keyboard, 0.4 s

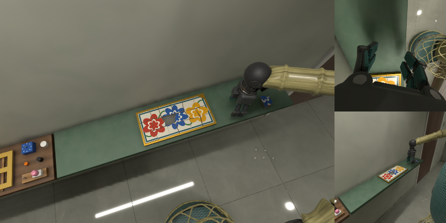R 277 793 382, -2 100 -1, -7 -1 -100, 70. Base. Camera 856, -3 91 41, 100 4 0

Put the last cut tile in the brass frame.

> d91 f1 w32 q21
